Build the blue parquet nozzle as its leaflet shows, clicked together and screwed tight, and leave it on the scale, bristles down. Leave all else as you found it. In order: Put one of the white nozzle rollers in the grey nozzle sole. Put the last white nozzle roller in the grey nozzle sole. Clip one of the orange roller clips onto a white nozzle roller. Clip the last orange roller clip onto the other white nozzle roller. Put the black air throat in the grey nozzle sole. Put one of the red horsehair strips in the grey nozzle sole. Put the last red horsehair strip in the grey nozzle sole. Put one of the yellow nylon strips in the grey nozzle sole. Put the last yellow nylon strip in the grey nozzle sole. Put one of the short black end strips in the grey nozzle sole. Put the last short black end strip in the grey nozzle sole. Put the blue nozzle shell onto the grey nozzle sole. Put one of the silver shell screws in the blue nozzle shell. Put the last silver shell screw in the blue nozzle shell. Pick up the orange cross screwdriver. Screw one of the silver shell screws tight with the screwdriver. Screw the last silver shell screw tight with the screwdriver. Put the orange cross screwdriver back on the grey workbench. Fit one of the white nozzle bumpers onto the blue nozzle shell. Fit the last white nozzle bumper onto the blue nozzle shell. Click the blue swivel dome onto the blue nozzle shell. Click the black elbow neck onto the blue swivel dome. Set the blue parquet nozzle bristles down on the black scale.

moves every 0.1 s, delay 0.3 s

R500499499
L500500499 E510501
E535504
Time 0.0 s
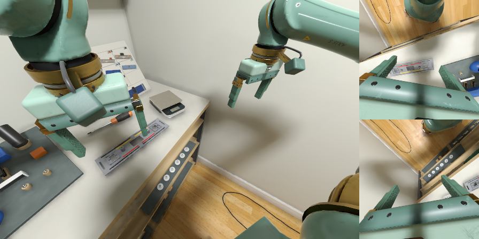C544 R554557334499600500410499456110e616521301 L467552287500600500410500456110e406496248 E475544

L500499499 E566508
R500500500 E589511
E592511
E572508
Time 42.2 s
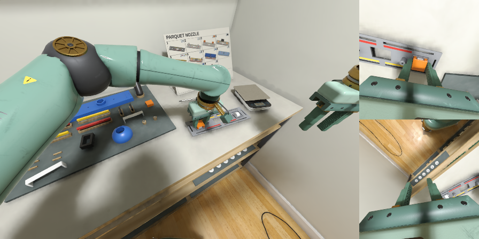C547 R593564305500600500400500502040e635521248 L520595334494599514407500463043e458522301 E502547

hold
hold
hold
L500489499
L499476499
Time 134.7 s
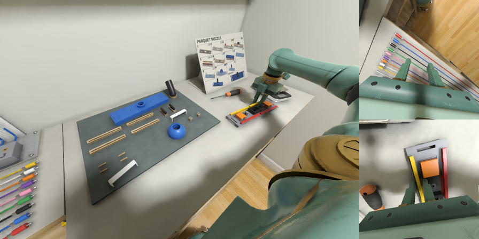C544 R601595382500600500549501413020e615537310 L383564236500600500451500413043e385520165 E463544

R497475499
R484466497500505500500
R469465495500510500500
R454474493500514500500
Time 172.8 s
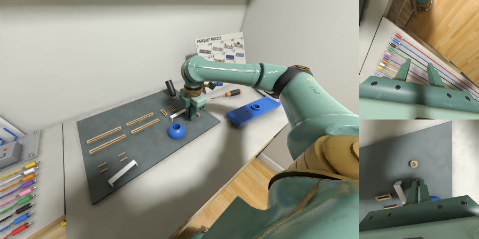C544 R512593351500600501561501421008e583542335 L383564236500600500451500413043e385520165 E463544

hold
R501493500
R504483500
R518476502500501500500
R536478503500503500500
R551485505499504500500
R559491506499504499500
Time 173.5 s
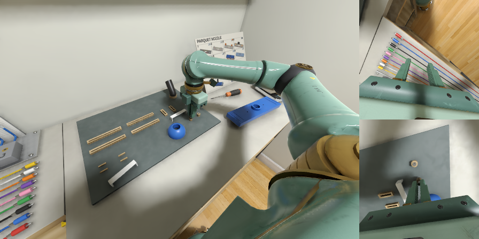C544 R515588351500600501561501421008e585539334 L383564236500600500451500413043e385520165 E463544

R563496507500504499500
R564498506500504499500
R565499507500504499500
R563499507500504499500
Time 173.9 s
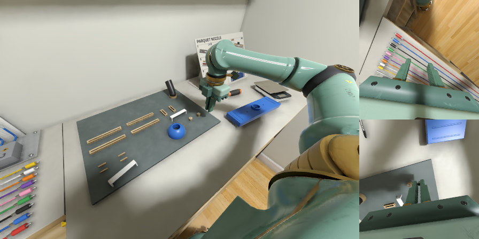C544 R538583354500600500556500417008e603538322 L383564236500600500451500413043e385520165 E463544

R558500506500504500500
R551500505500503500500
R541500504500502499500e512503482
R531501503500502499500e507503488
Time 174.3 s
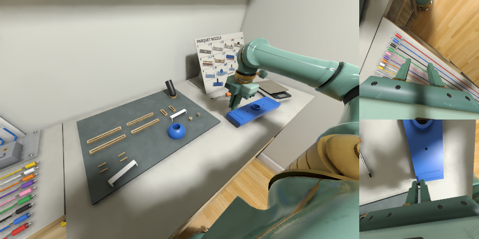C544 R564583358500600500552500414008e616537308 L383564236500600500451500413043e385520165 E463544

R519503502
R510504500
R503503500
hold
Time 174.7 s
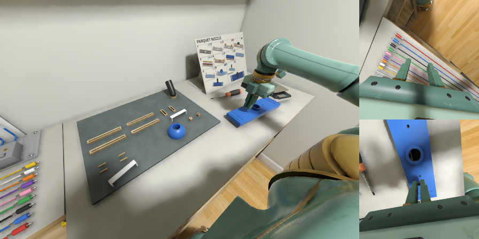C544 R578584359500600500549500413008e621538301 L383564237500600500451500413043e385520165 E463544

hold
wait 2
R500501500501500498500
R500502500503500497500
R500504500503500497500
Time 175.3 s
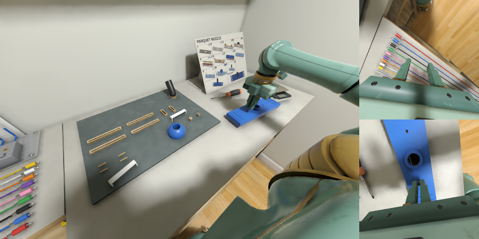C544 R578585359500600500549500413008e621538301 L383564237500600500451500413043e385520165 E463544

R500505499
R500505499
R501505499
R501505500
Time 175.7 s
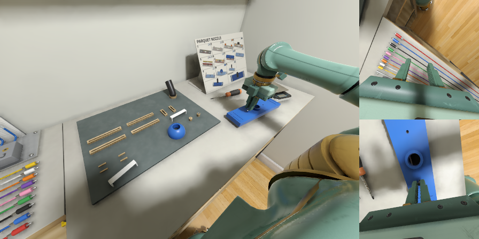C544 R578586360504600503549501413008e621538301 L383564237500600500451500413043e385520165 E463544

R500505500
R500504500
R500503499
hold
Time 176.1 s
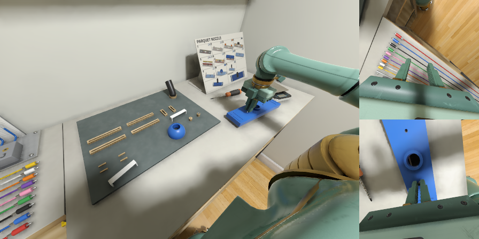C544 R578589360504600503549501413008e621538301 L383564237500600500451500413043e385520165 E463544

hold
R500501500
hold
hold
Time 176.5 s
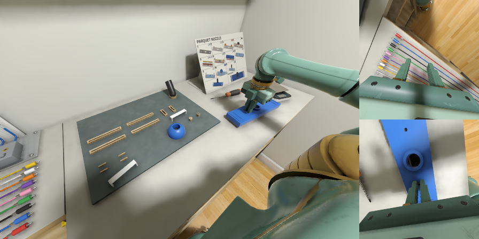C544 R578590360504600504549501413008e621538301 L383564237500600500451500413043e385520165 E463544

R500501500499500500510
R500501500499500500508
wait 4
R500491500
R500482500
R500476500
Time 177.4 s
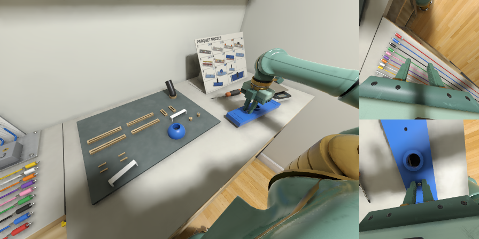C544 R578590360504600503549500413016e621538301 L383564237500600500451500413043e385520165 E463544

R501476500
R501485500
R500495499
R500499499
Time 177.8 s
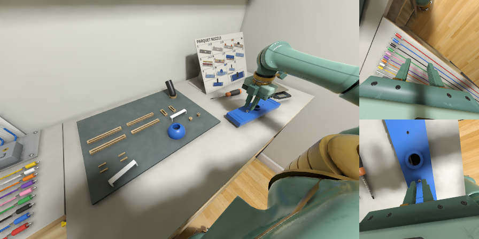C544 R578582360504600503549501413016e621537301 L383564237500600500451500413043e385520165 E463544

hold
R500500500
R500501500 L500501500
Re501496500 Le501495499
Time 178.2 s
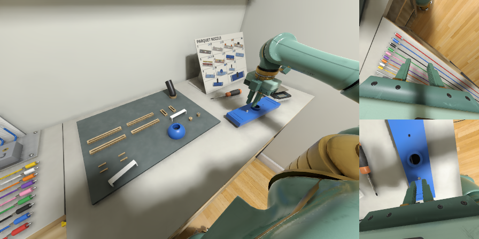C544 R578580359504600503549501413016e620537302 L383564237500600500451500413043e385520165 E463544

Re502491499 Le502490499
Re502486499 Le502487498
Re502484499 Le502487498
Re502484499 L500500500e502487498
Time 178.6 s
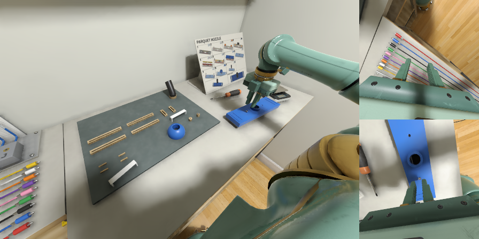C544 R577583361504600503549501413016e620538303 L382567238500600500451500413043e384521166 E463544

Re502486499 L501499500e502489499
R500499499 Le502490498
hold
hold
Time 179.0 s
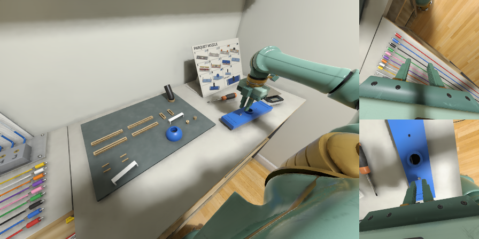C544 R575590364504600503549500413016e618540306 L380574241500600500451500413043e382524169 E463544

hold
L500498499
hold
hold
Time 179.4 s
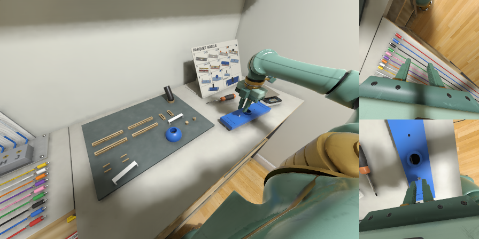C544 R575592364504600503549500413016e618539306 L380575241500600500451500413043e383523169 E463544

B500498501
R501499500 B499491501
B498481500
B497471500
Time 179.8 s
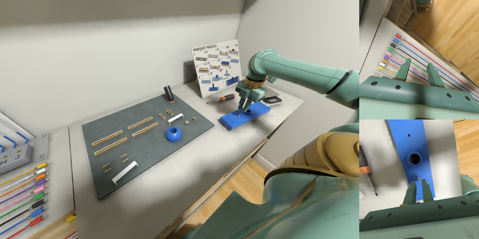C544 R575591364504600503549500413016e618539306 L380575241500600500451500413043e383523169 E463544

B496463500
B496456501
B496451501
B495447501
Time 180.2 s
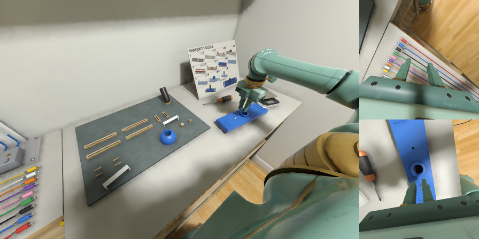C544 R575591364504600503549500413016e618539306 L380575241500600500451500413043e383523169 E463544

B495445501
B495445501
B495448500
B495452500
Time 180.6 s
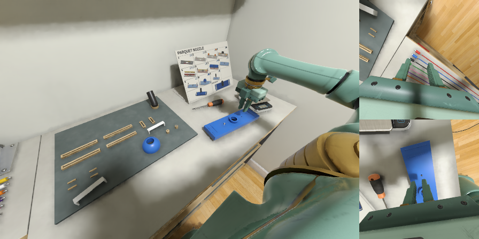C544 R575591364504600503549500413016e618539306 L380575241500600500451500413043e382523169 E463544

B496458501
B497466501
B498474500
B498484500
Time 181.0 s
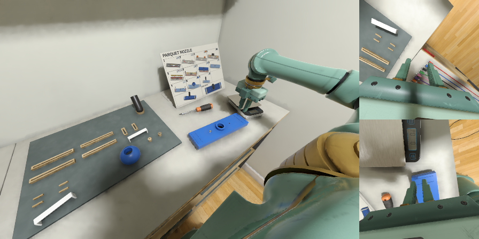C544 R575592364504600503549500413016e617539306 L380575241500600500451500413043e382523169 E463544

B499493500
hold
hold
R500500500
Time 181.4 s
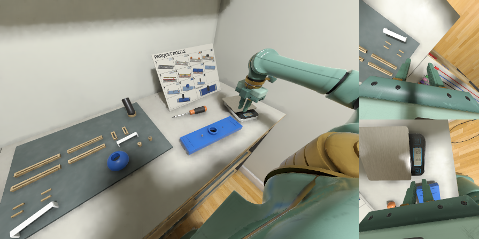C544 R575592364504600503549500413016e617539306 L380575241500600500451500413043e382523169 E463544

hold
hold
R499498499
R493491498
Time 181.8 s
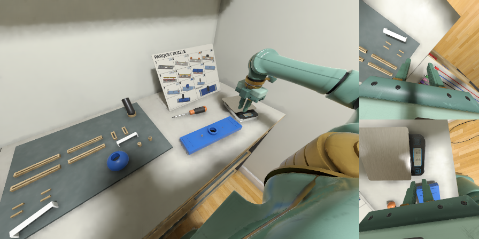C544 R575591364504600503549500413016e617539306 L380575241500600500451500413043e382523169 E463544

R484483495
R468482491500499500500
R454486487500498500500
R445491484499498501500
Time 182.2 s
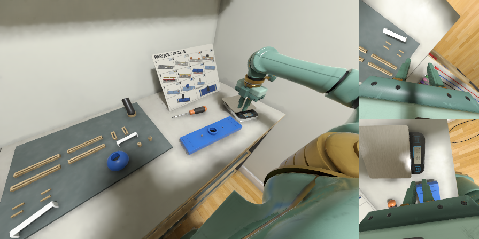C544 R571588363504600503549501413016e617539307 L380575241500600500451500413043e382523169 E463544

R443495483499498501500
R442498483499498501500
R442499483499498501500
R442500482499498501500e465497530
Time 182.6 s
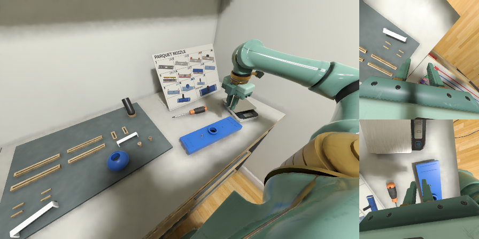C544 R550584357503600502552500414016e609538317 L380575241500600500451500413043e383523169 E463544

R441500482500497501500
R442499483500497501500
R442500483499498501500
R442501483499498502500
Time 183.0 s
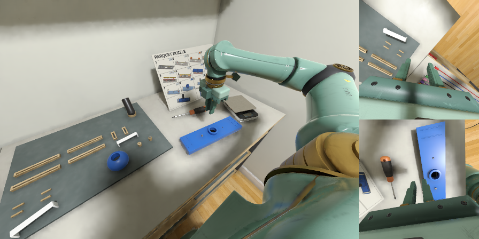C544 R525584349503600502555500416016e593537330 L380575241500600500451500413043e382523169 E463544

R442501483500497502500
R442503483
R442505483500498501500
R443509484499498501500
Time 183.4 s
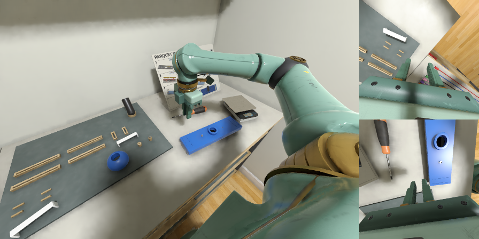C544 R501584341502600501558500418016e572536339 L380575241500600500451500413043e382523169 E463544

R446513485500498502500
R454518487500498502500
R464521490
R478523494
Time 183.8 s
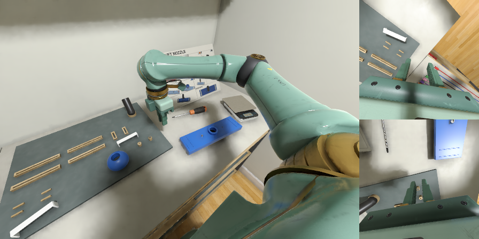C544 R477588334501600500560499420016e548538342 L380575241500600500451500413043e383523169 E463544

R490522497
R497516500
R500509500
hold
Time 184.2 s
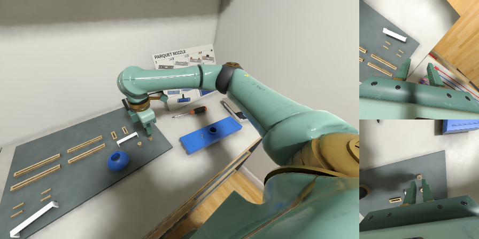C544 R466597330501600500561499420016e538543340 L380575241500600500451500413043e383523169 E463544

hold
hold
hold
R500500500
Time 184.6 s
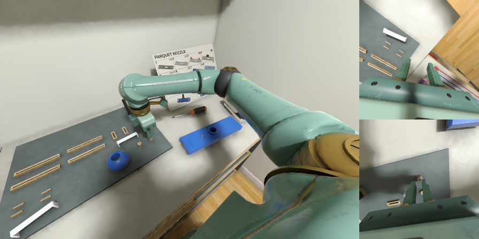C544 R466600330500600500561500420016e538545340 L380575241500600500451500413043e383523169 E463544

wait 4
R501499500
R502499500
hold
hold
hold
R502506499500499500497
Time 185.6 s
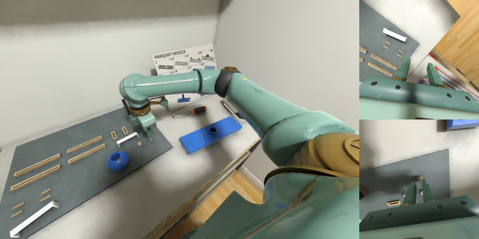C544 R466600330500600500561500420016e538545340 L380575241500600500451500413043e383523169 E463544

R503513498
R502515498
R501513499
R500508499
hold
